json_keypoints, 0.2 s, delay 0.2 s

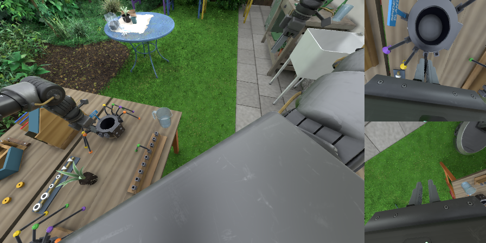R 395 -704 426, 12 7 -99, -54 84 0, 16. L 622 214 146, 0 0 -100, -76 -65 0, 7. Base. Camera 110 -36 718, 46 -28 -84, -51 -86 0
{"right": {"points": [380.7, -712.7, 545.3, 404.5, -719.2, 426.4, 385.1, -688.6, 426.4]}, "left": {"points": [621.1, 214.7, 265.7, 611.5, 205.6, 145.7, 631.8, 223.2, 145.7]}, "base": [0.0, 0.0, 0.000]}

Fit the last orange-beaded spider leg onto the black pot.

{"right": {"points": [380.8, -712.9, 545.1, 404.6, -719.4, 426.3, 385.2, -688.8, 426.2]}, "left": {"points": [623.4, 214.4, 240.6, 615.0, 207.2, 120.6, 630.1, 220.3, 120.5]}, "base": [-0.3, 0.0, 0.000]}
